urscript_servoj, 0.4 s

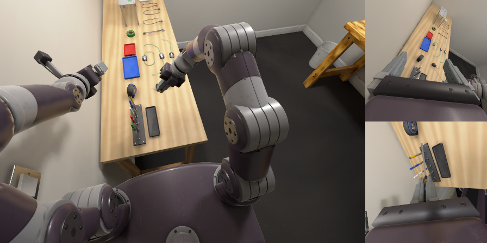R joints -4 26 31 80 -127 -48 -20, 513 -26 240, 9 60 -80, -21 -77 -60, 7. L joints 1 -15 19 131 -3 -15 -158, 472 195 416, 86 1 -51, 18 -94 29, 94. Torso joints 767. Camera 6 -14 825, 48 -11 -87, -22 -98 0
servoj([-0.0676, 0.4521, 0.5372, 1.3959, -2.2227, -0.8351, -0.3558]) # right
rq_move(235) # right
servoj([0.0205, -0.2658, 0.3399, 2.2880, -0.0487, -0.2553, -2.7571]) # left
rq_move(0) # left
set_torso([0.767])

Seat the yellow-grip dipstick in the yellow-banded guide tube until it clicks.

servoj([-0.1942, 0.4997, 0.3934, 1.4157, -2.1717, -0.7533, 0.4634]) # right
rq_move(242) # right
servoj([0.0206, -0.2656, 0.3399, 2.2881, -0.0519, -0.2555, -2.7541]) # left
